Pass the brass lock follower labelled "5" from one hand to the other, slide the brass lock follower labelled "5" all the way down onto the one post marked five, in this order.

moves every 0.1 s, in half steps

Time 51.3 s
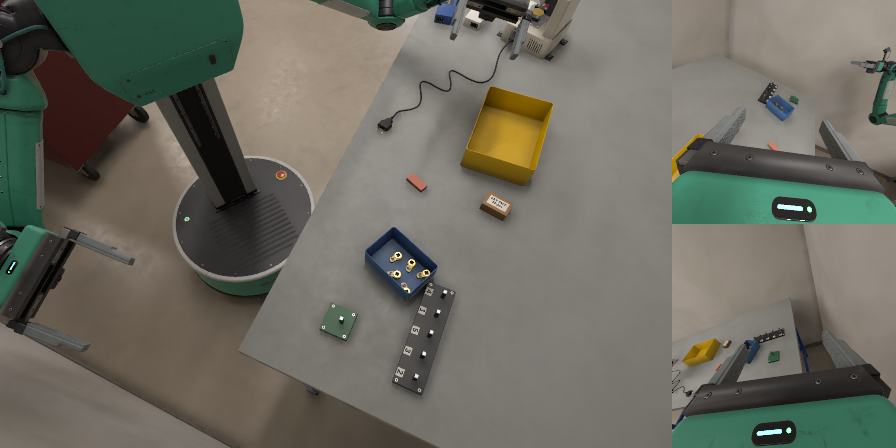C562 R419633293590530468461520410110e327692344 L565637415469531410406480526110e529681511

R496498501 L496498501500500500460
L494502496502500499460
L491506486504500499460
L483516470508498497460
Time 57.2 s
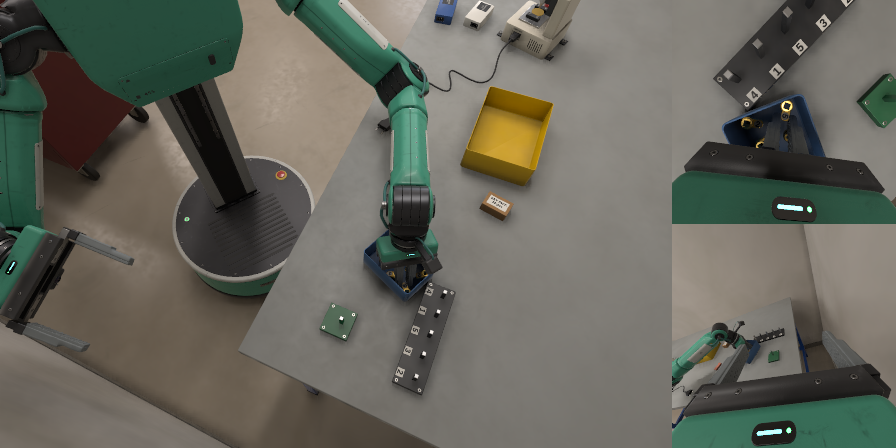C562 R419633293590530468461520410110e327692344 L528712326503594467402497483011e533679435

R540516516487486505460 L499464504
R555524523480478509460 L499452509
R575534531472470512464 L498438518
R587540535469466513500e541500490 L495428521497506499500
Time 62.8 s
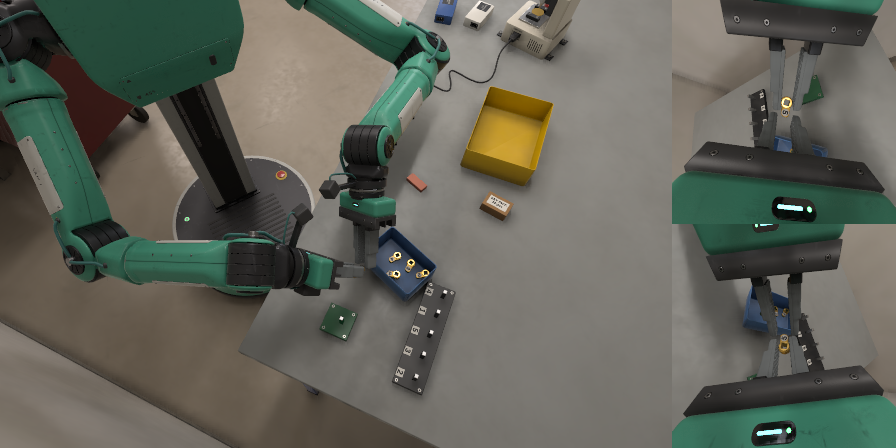C562 R503682322574564520564441451017e378679335 L507681326497568427445560558021e544669448

R519500489510514499500 L518474545
R531502480518522498500 L519468555499500498500
R547504471525530498500e544502523 L518468557
R559504462528540496500 L515470550
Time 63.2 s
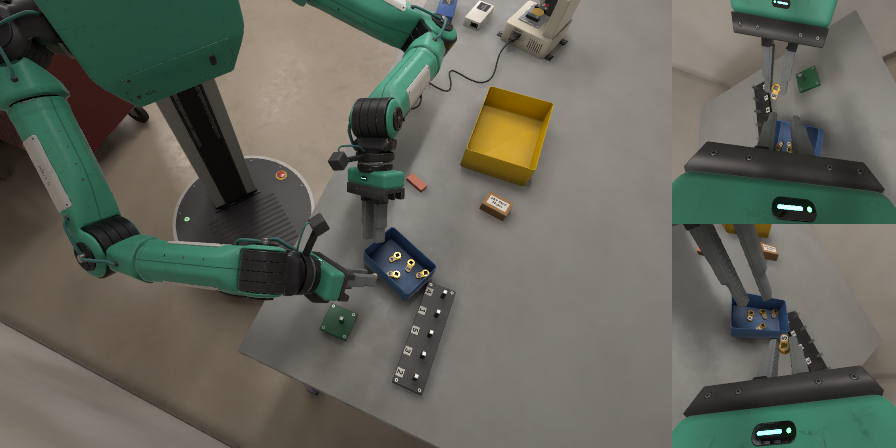C562 R510683318577561516555448434017e384680338 L511675336497568426445560558021e549664459

R566506460535546496500 L511476536
R567506455537548496500 L506484523
R568510453535548496500 L502490512
R566510453535548496500
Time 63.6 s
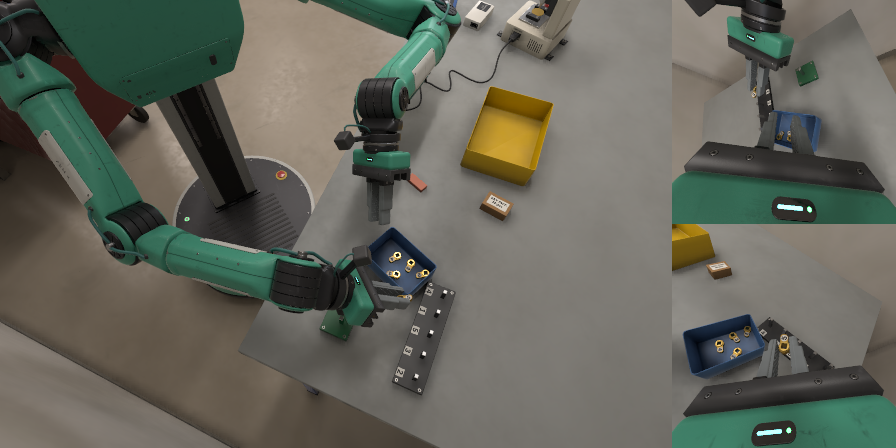C562 R525685308582557504526469409017e398676343 L513672342497568427445560558021e551661464

R561516457535548496500
R556524459533546497500 L496498501
R542534470528538496500
R524540483520530497500
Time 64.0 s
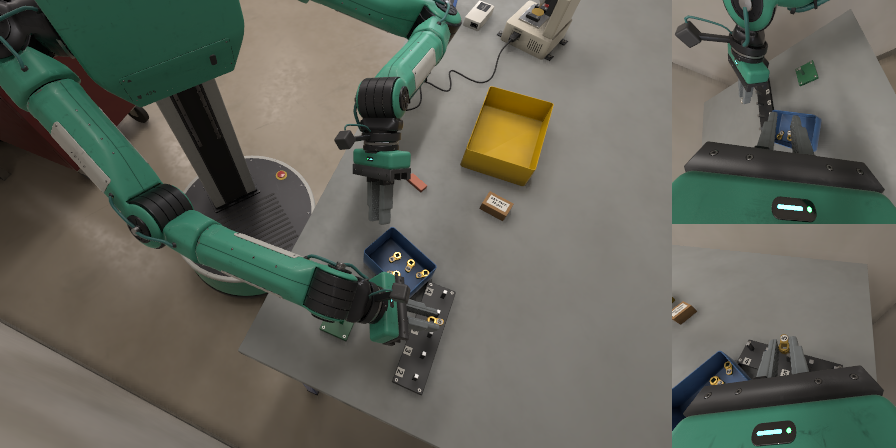C562 R538692300583556492495494400017e411669348 L513672342497568427445560558021e551661464

R507536491512520498500
R501522496506510500500
R497512499
R496508501
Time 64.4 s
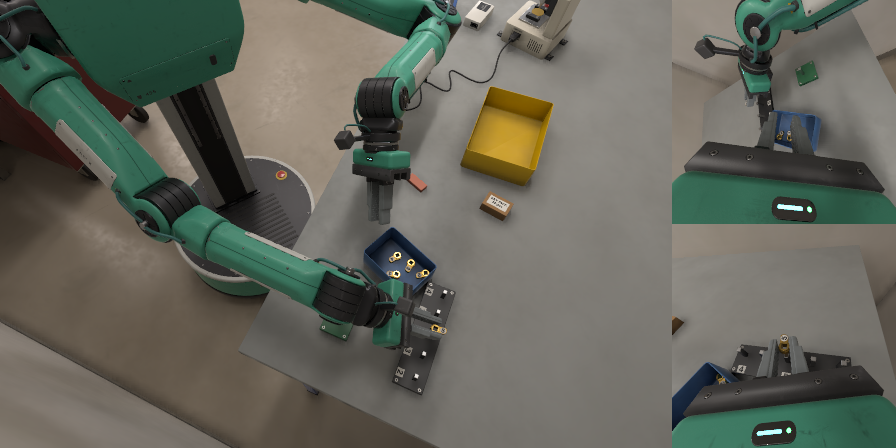C562 R540698298582556488485500401017e413668351 L513672342497568427445560558021e551661464

hold
R496500501
hold
hold
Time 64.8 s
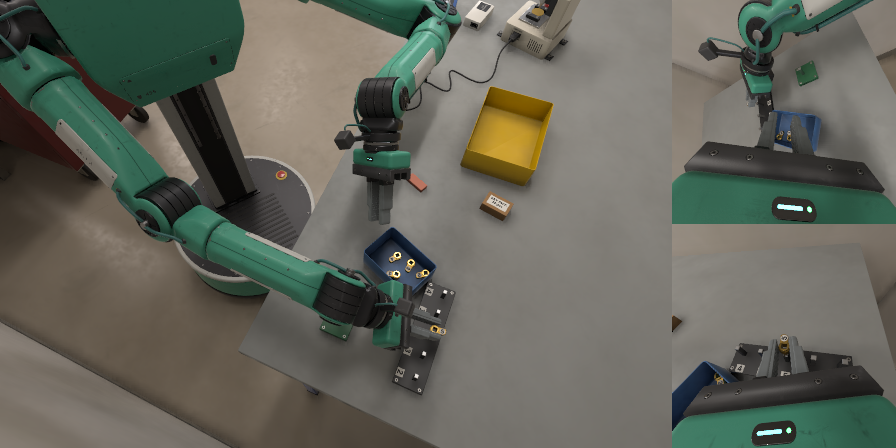C562 R540699298582557488485500401017e413669351 L513672342497568427445560558021e551661464

hold
R497496503
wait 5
R494496502
hold
hold
hold
R497498503
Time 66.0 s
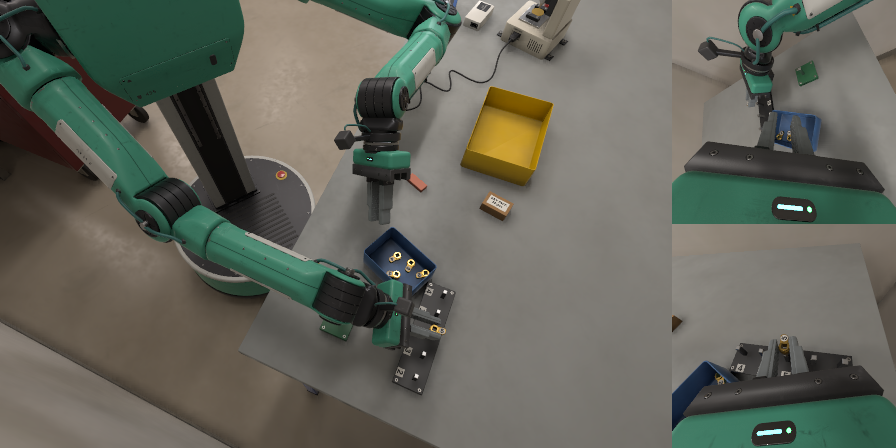C562 R540699298582556488486500401017e413669351 L513672342497568427445560558021e551661464

R495500504501500497500
R494502502
R494504502
R494504502
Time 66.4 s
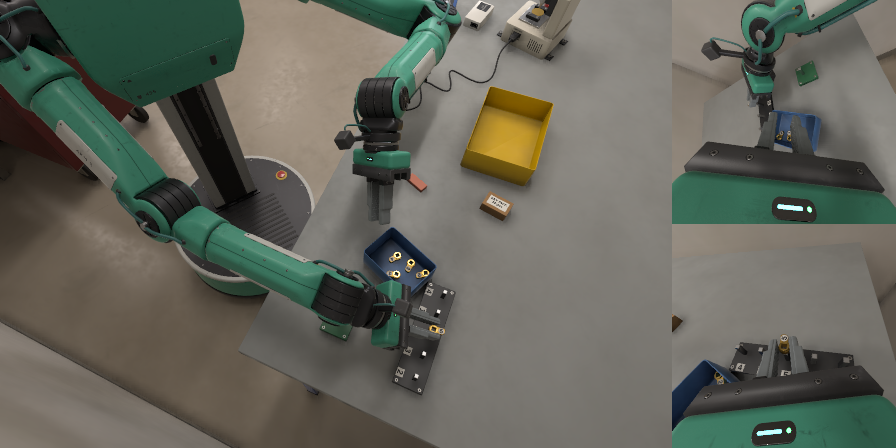C562 R539700299582556488486500401017e412670351 L513672342497568427445560558021e551661464

R494506502
R496506501
R497506503
R497502503
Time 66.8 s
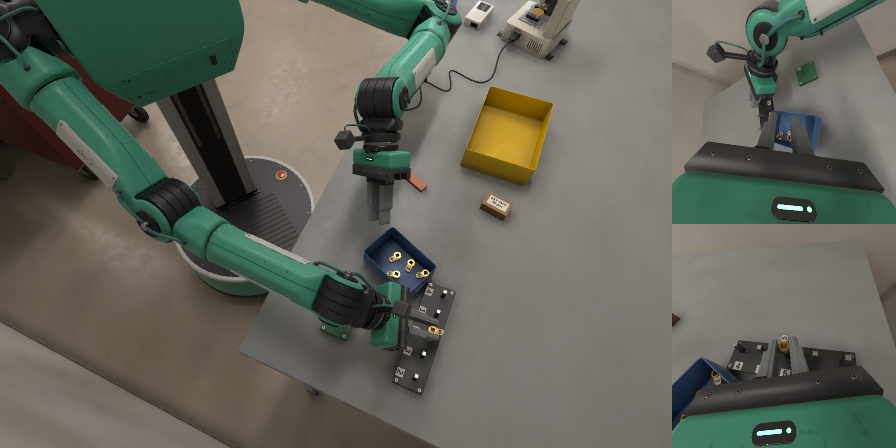C562 R539702299582556488486500401017e412670351 L513672342497568427445560558021e551661464

R496500501
R496500501
R496500501
R497500503
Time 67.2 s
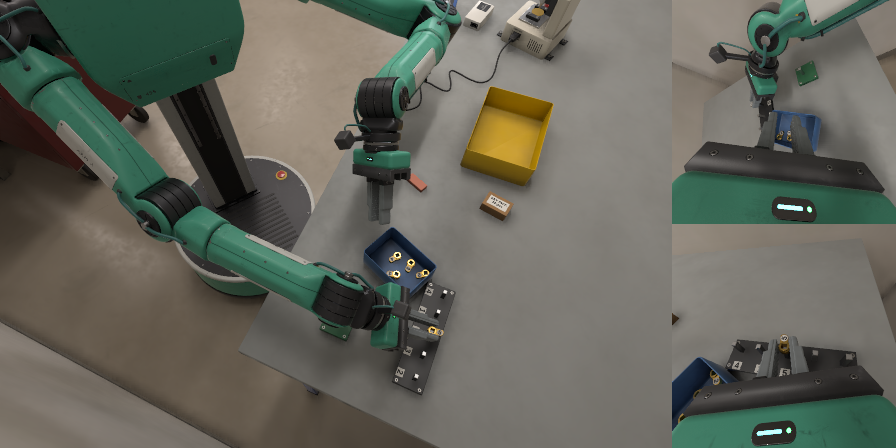C562 R539703299582556488485500401017e413670351 L513672342497568427445560558021e551661464

hold
R497500503
hold
R496500501
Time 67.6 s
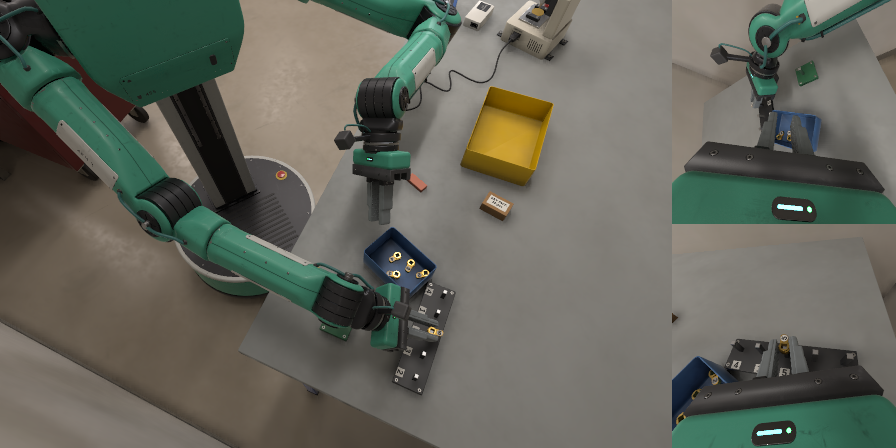C562 R539703299582556488485500401017e413670352 L513672342497568427445560558021e551661464

hold
R496500501
R497500503
R497502503
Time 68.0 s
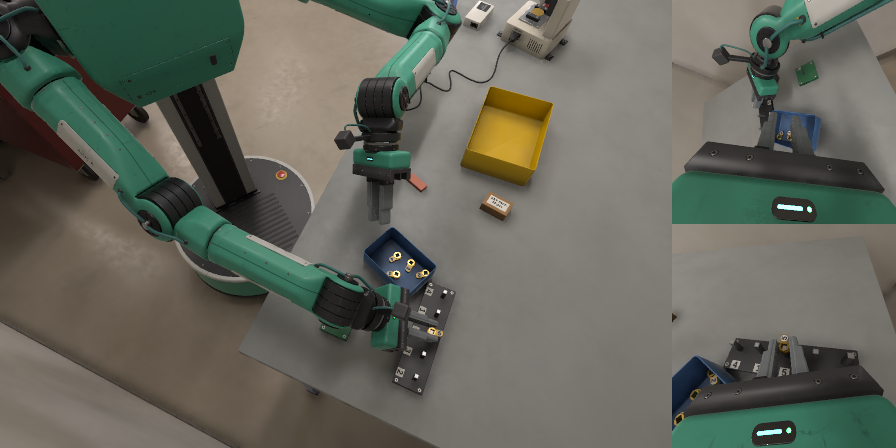C562 R539704298582556488486500401017e413670352 L513672342497568427445560558021e551661464

R497504503
R497506503
R496506501
R496508501
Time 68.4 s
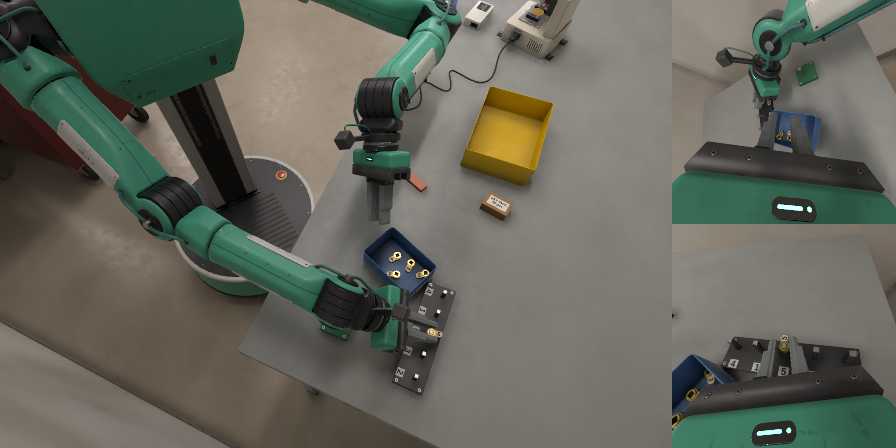C562 R539706298582556488485500401017e413670352 L513672342497568427445560558021e551661464

R496508501
R497506503
R497506503
R496508501
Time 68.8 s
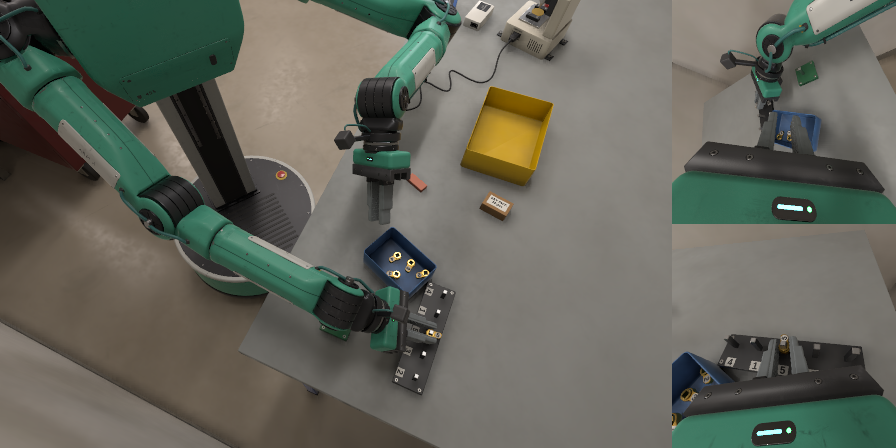C562 R539708299582556488485500401017e414670353 L513672342497568427445560558021e551661464

R496506501
R496504501
R496502501
R496502501
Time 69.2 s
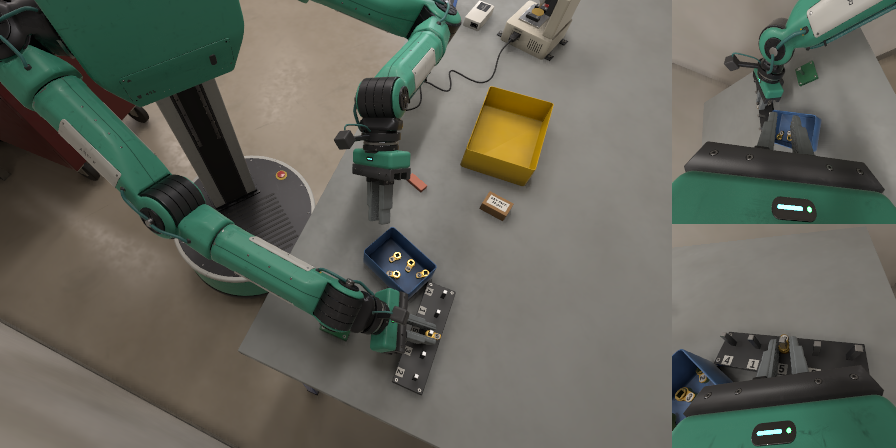C562 R539710299582556488486500401017e414670353 L513672342497568427445560558021e551661464

R496502501
hold
R496502501500502500500
hold
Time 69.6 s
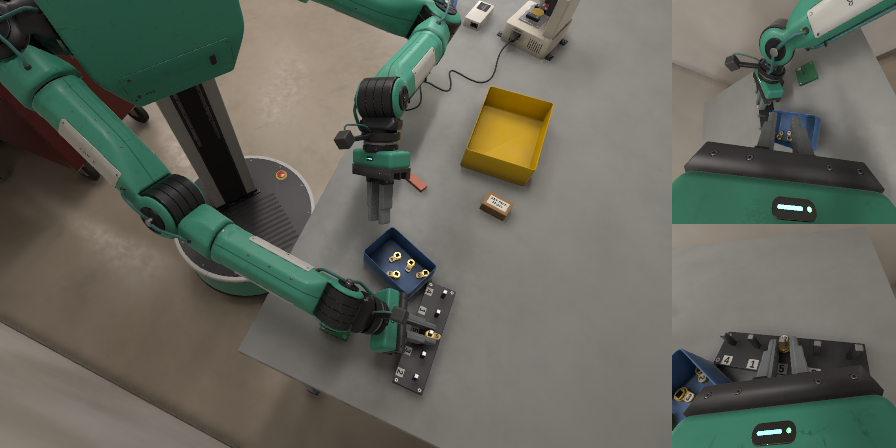C562 R539710299582556488485500401017e414670353 L513672342497568427445560558021e551661464

hold
R496498501
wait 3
R496496501
hold
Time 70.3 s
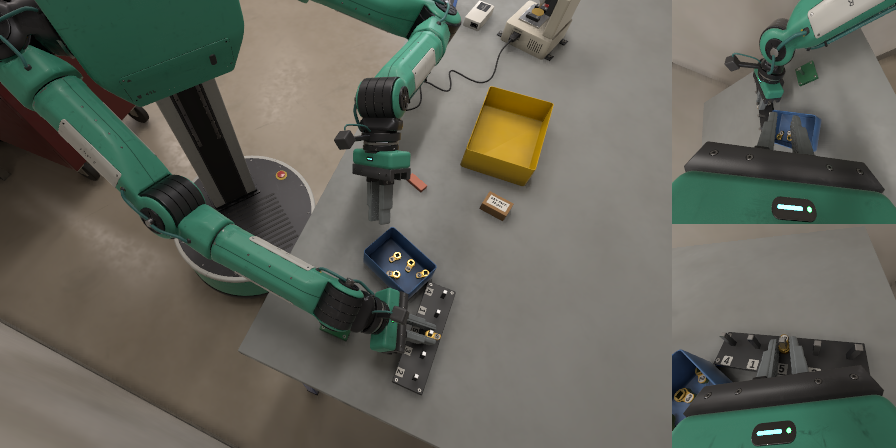C562 R539710299582556488485500401017e414670353 L513672342497568427445560558021e551661464

hold
hold
R496496501500500500510
hold
hold
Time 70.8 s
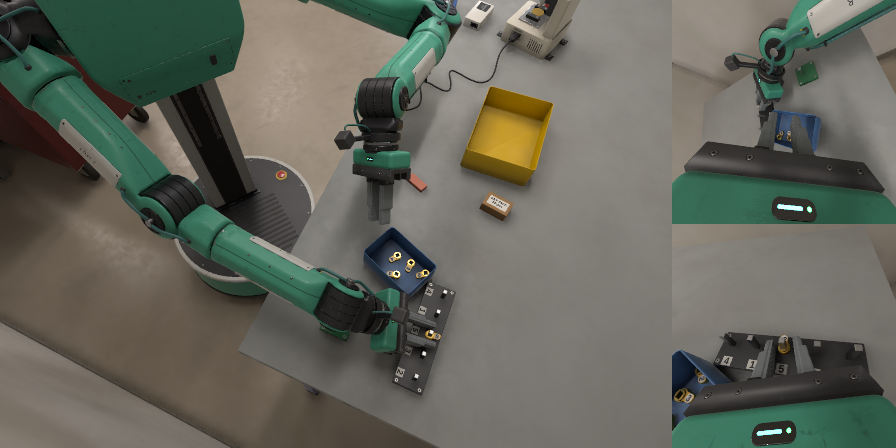C562 R539710298582556488485500401027e414670353 L513672342497568427445560558021e551661464

hold
hold
R493494505
R491488505
R485474505
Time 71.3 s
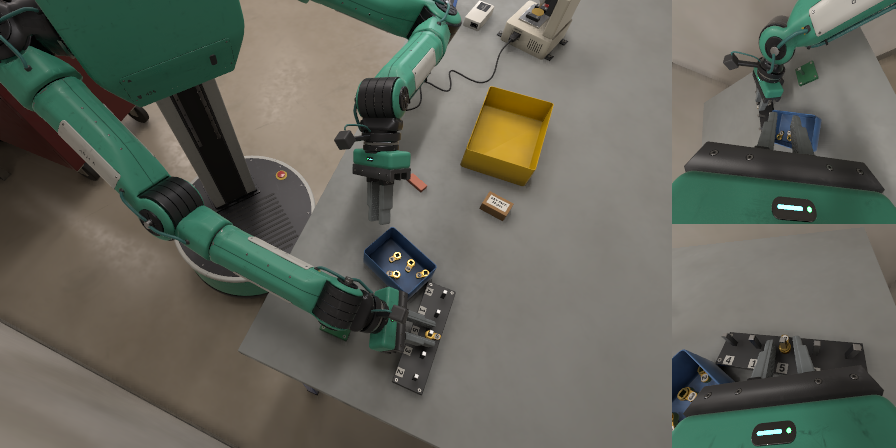C562 R539709299582556487485500401027e413671353 L513672342497568427445560558021e551661464

R477456506
R466442506
R454432508
R451438511
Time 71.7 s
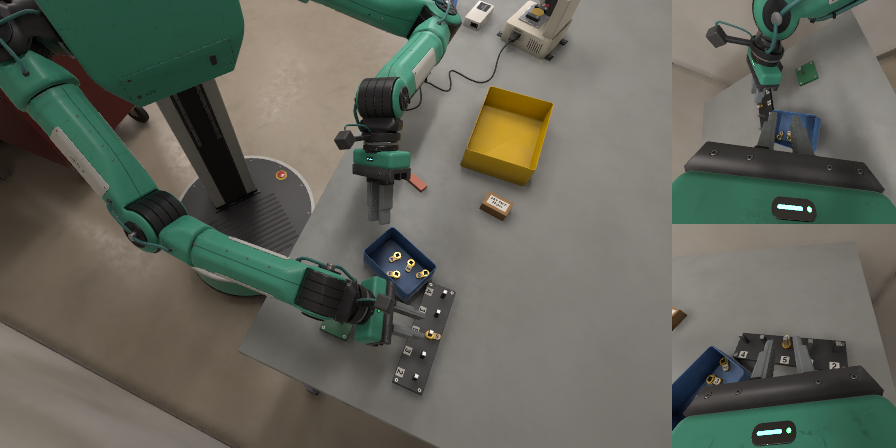C562 R531696300582556487484500401027e404677349 L513672342497568427445560558021e551661464

R457446509
R468458505
R478472504
R487484505e499504503
